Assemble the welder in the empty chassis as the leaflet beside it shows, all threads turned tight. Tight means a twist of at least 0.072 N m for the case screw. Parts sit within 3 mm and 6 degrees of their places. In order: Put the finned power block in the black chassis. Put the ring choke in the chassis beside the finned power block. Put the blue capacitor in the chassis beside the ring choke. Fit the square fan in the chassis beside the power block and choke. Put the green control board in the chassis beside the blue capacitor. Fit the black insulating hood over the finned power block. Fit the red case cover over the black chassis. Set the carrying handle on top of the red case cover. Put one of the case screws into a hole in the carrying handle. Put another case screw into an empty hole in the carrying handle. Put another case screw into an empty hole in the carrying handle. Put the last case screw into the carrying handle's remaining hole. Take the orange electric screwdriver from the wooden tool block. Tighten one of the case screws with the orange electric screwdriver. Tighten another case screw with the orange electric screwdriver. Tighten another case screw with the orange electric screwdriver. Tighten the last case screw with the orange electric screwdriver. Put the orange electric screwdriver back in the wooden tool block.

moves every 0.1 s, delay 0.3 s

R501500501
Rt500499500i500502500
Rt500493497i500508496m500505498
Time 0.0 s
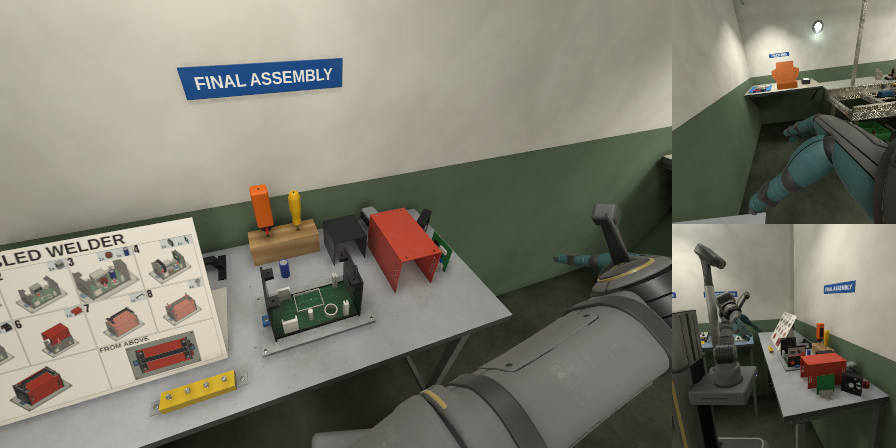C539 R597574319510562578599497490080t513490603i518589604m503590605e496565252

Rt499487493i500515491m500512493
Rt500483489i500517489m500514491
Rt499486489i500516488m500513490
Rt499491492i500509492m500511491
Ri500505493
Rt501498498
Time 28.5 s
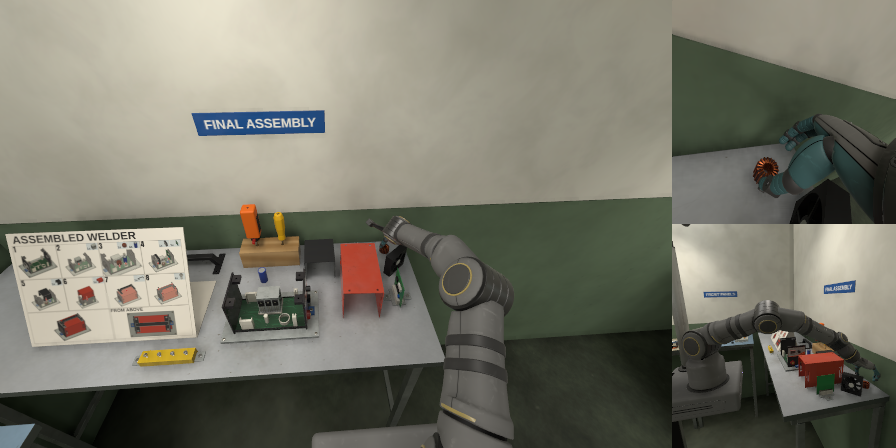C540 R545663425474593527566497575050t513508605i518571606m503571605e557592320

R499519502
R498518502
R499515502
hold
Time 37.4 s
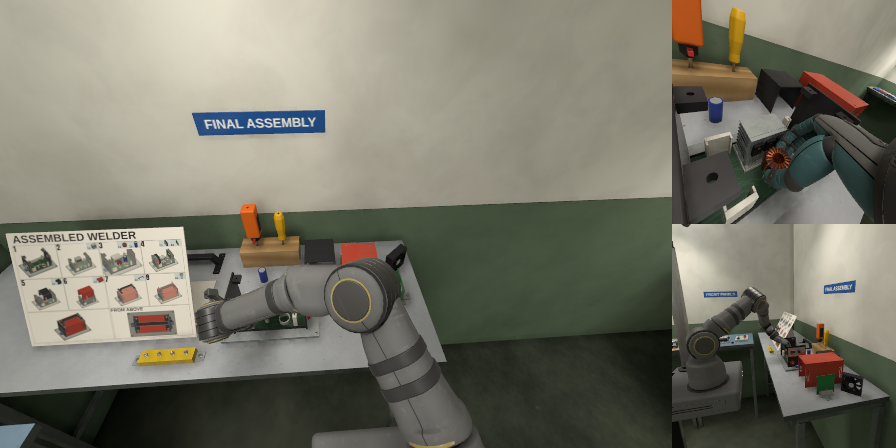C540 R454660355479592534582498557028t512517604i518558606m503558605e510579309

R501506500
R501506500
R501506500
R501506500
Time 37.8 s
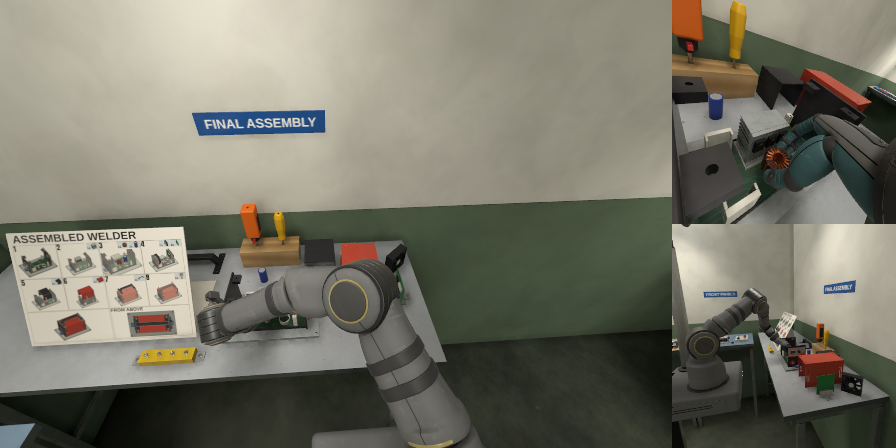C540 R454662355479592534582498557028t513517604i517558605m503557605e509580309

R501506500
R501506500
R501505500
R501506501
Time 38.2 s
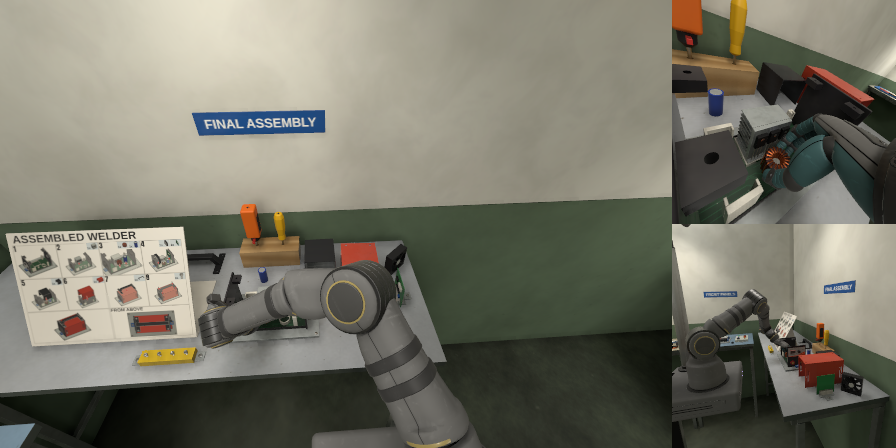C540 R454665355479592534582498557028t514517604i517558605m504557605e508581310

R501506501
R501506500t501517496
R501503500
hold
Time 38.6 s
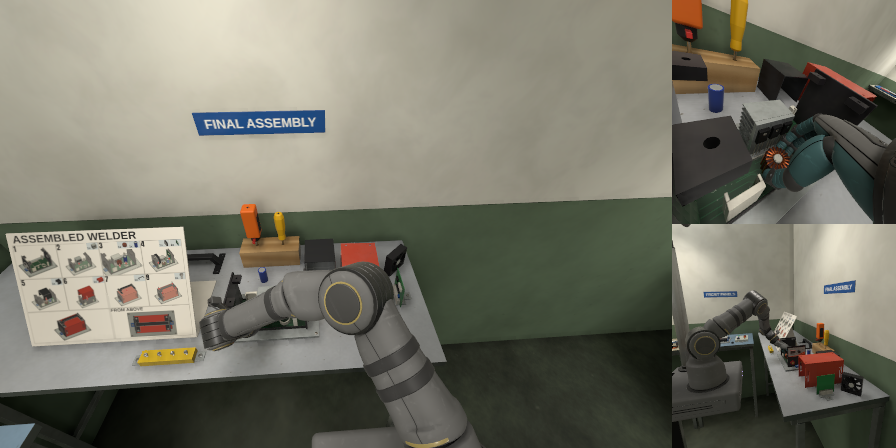C540 R454667355479592534582498557028t514517604i517558605m504557605e508582310

R501499500
hold
hold
hold
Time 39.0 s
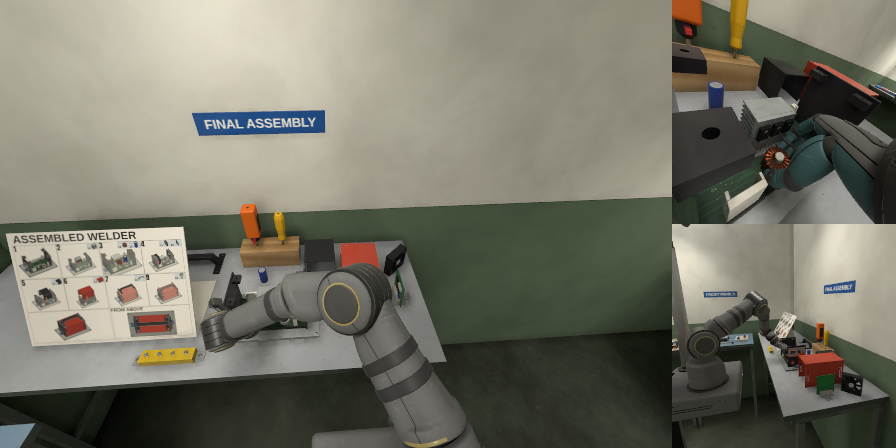C540 R454668355479592534582498557027t514517604i517558605m504557605e507583310

hold
Rt500517496m500496499
Rt500511498i500492498m500498499
Rt500503500i500498500m500499500
Rt501499500i500501500m500501500
Rt501499500i500502500m500502500
Rt500499500i500502500m500502500
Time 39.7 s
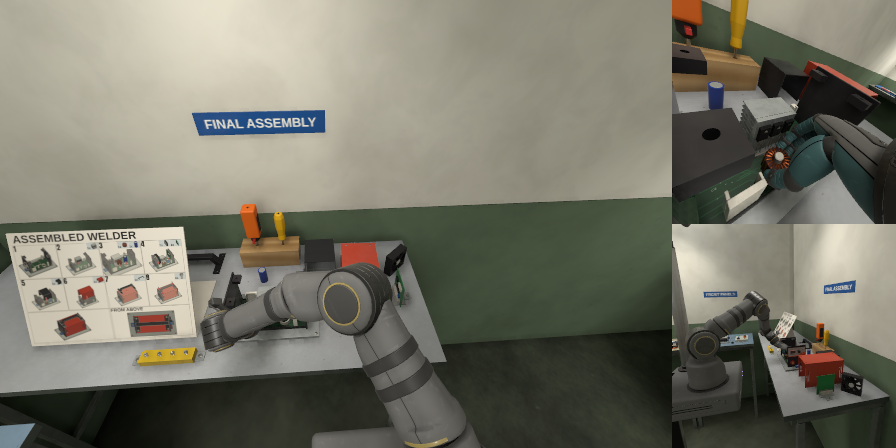C540 R454668355479592534582498557028t513517604i517558605m503557605e507583310

Rt500498500i500502500m500503500
Rt500496500i500506500m500507500
Rt499497500i500505500m500506500
Rt499500500
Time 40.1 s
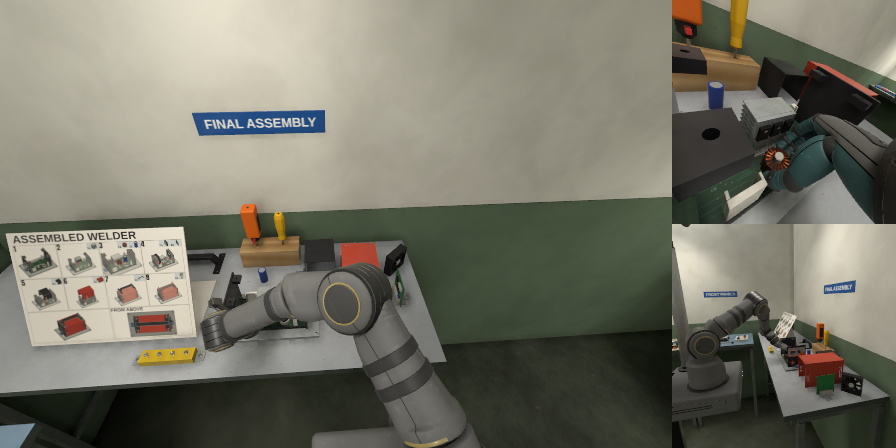C540 R454668355479592534582498557032t514514605i518560605m503559605e507583310

hold
hold
Ri500502500
hold
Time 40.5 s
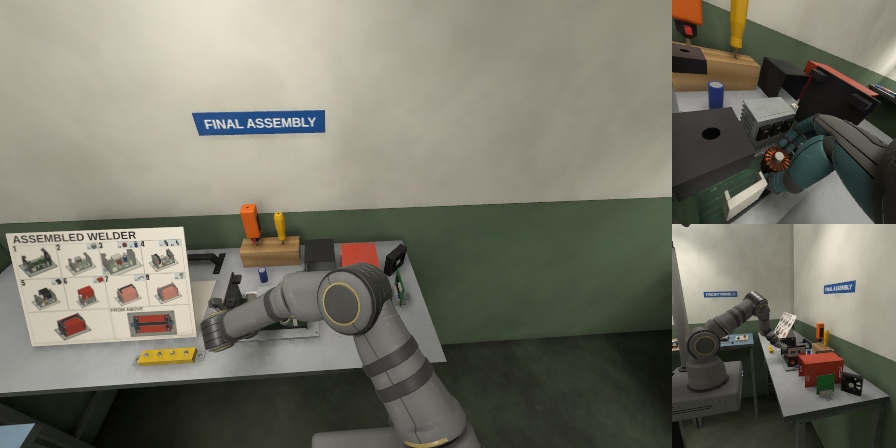C540 R454668355479592534582498557040t513512605i517565605m503565605e507583310

hold
R502494499
R503488497500499500500t500499500i501503500m500501500
R505483495499498500500
R506480493499496499500i500501500
R506477492498494498500i500499500
R506475492498492497500
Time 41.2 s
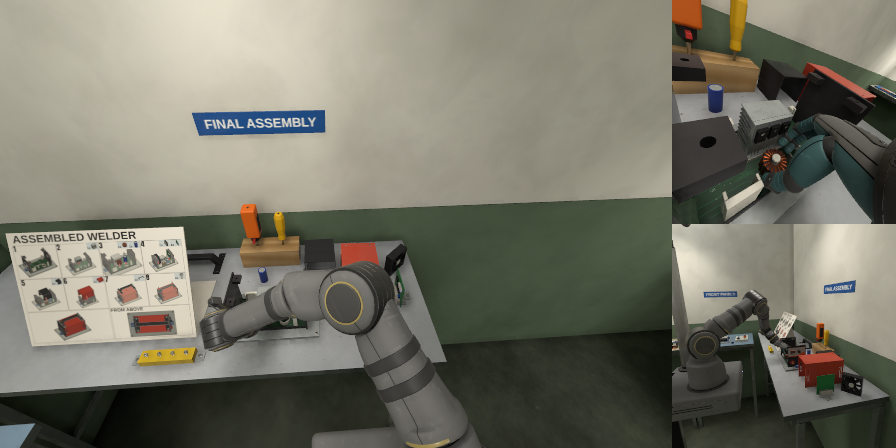C540 R454666354479592534582498557041t513513605i518567605m503566605e508582310

R506476493498491497500
R505480495498492497500
R502483501499492498500
R499485509499492498500
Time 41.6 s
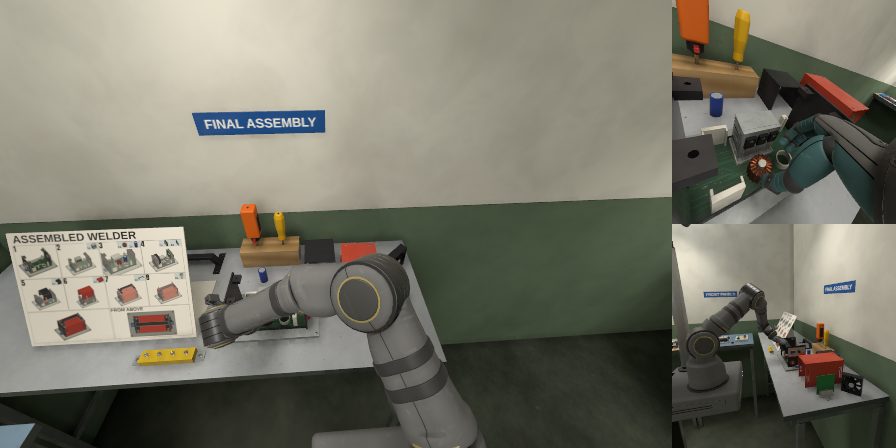C540 R456658351479593530577497563042t513512605i518567605m503566605e512575307

R494485521498489496500
R490484532497486495500e505506508
R485485542497482494500e502512513
R483488548498480493500e499517515
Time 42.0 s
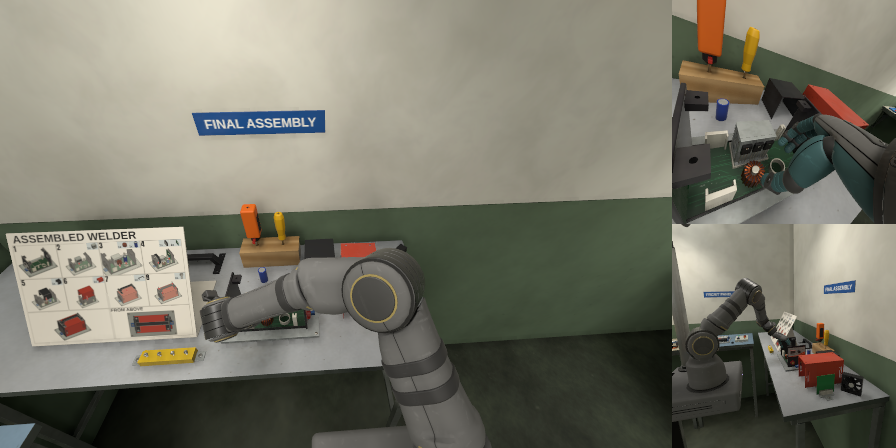C540 R456652352479594526570496571042t513512605i518567605m503566605e516570304

R482496551498478492500e494523517
R482503553499478492500e491529518
R484511552500478492500
R486515549500479493500
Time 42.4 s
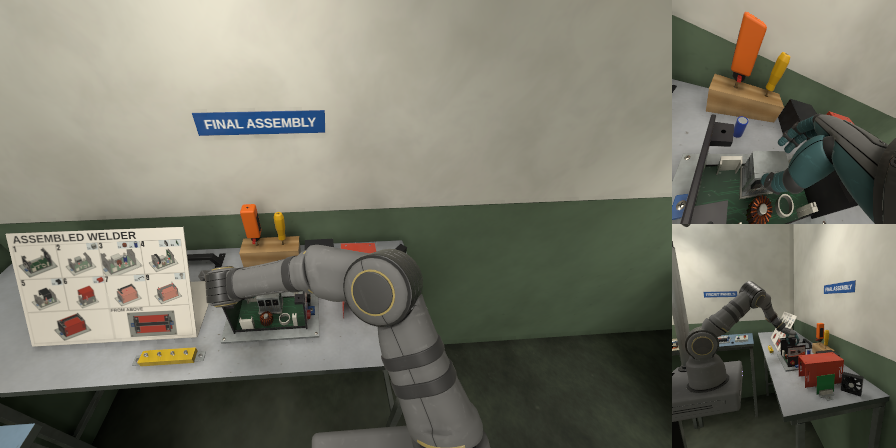C540 R451647366482597518553494585042t513512605i518567605m503566605e516574308

R489518544501482494500
R492519538501485496500
R495518527501491497500
R497516517501495499500
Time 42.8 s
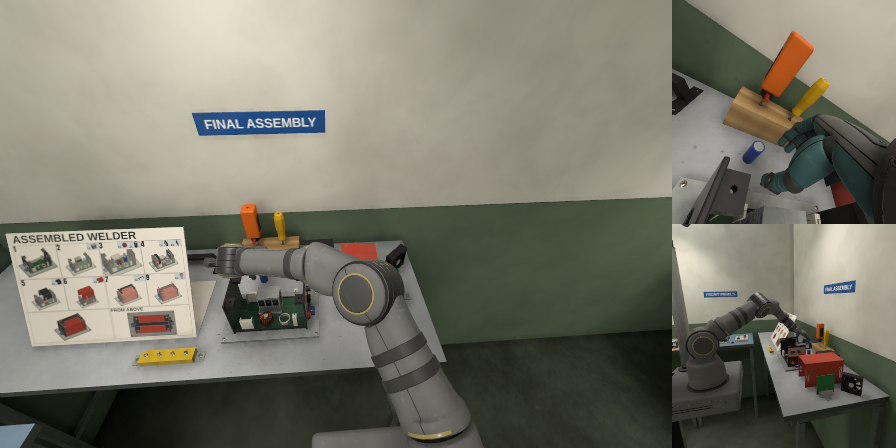C540 R445651384488598513529491595042t513512605i518567605m503566605e513585314

R499510507
hold
R501501500
hold
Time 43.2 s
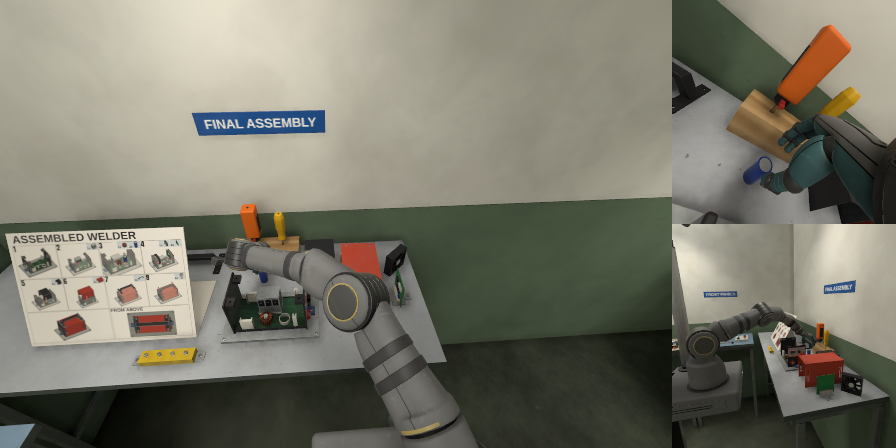C540 R443657393490599512518490598042t513512605i518567605m503566605e509595317

hold
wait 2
R501504500
R500510501
R500516501
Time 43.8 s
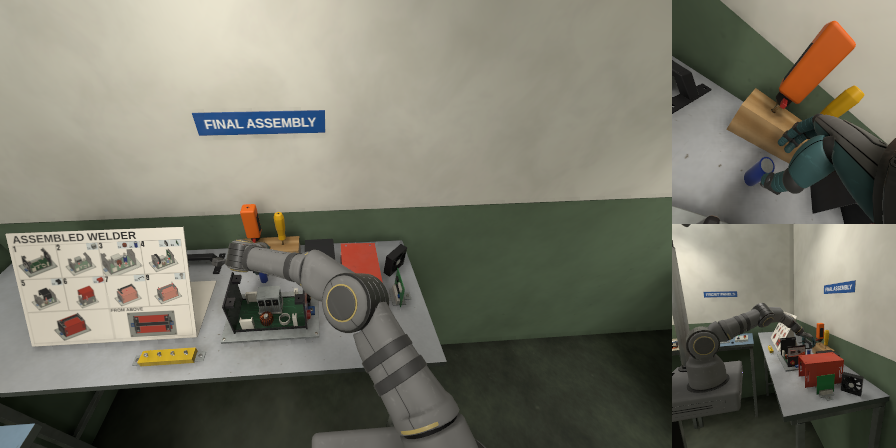C540 R443658393489599513517489598042t513512605i518567605m503566605e509596317

R500518501
R500517501
R500514501
hold
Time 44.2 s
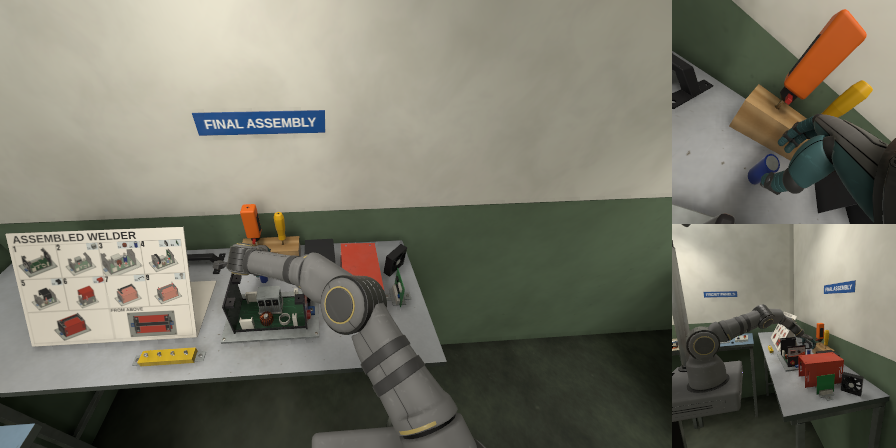C540 R443662394490599513517489598042t513512605i518567605m503566605e508597317

R501504500
hold
hold
Rt500503500i500497500m500497500
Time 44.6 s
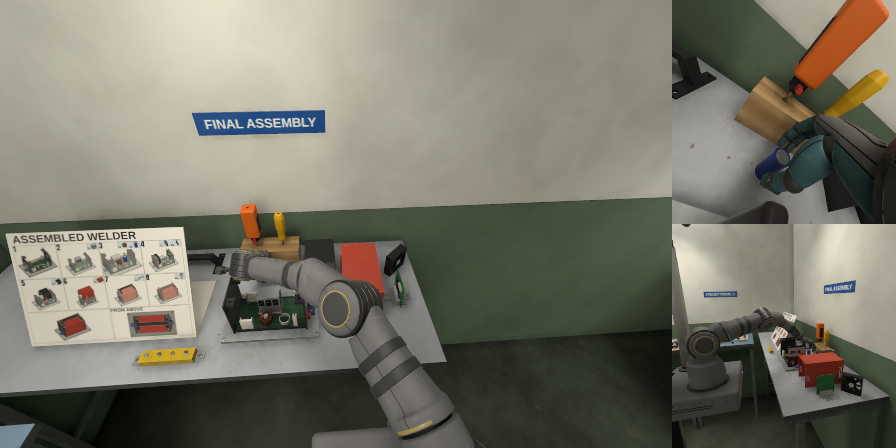C540 R443667394490599513517489598042t513512605i518567605m503566605e507600317

Rt500505500i500495500m500495500
Rt500505500i500495500m500495500
Rt500505500i500495500m500495500
Rt500505500i500495500m500495500
Rt500505500i500494500m500495500
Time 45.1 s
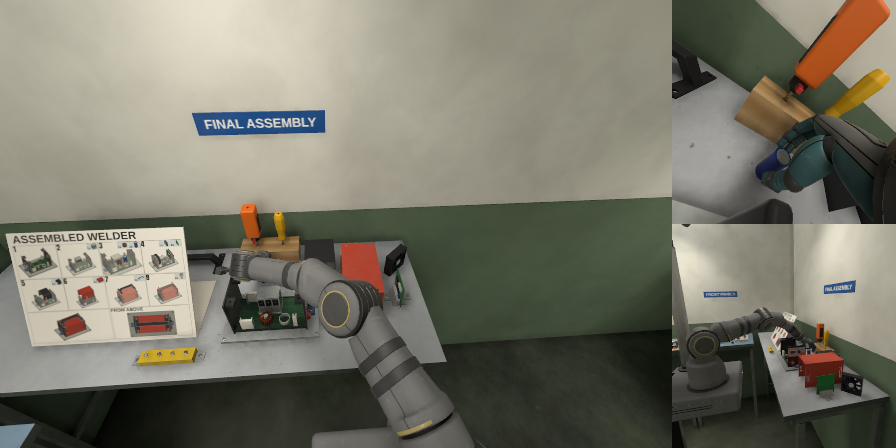C540 R443667394489599513517489598035t513515605i518563605m503563605e507601317

Rt500505500i500494500m500495500
Rt500505500i500494500m500495500
Rt500505500i500494500m500495500
Rt500502500i500498500m500499500
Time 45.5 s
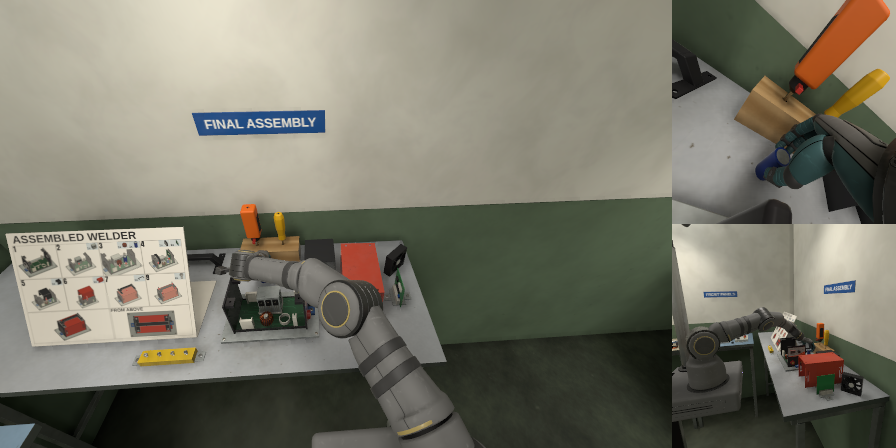C540 R443667394489599513517489598024t513520605i518557606m503557605e507601317

Rt500508498i499495498m500498499
Rt501515496i499492497m500497498
Rt502518494i499489496m500495498
hold
Rt501517494i499488496m501493498
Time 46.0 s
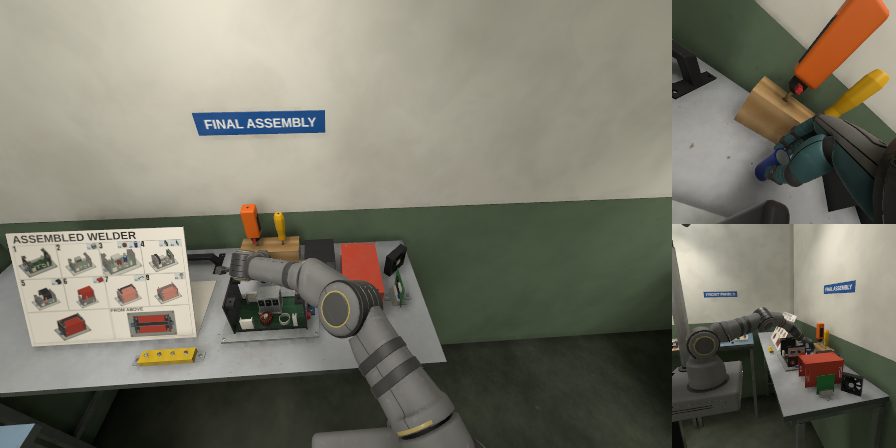C540 R443667394489599513517489598020t513522605i518554606m503554606e507601317

hold
R501498500t501517495
R501494500
R501489500
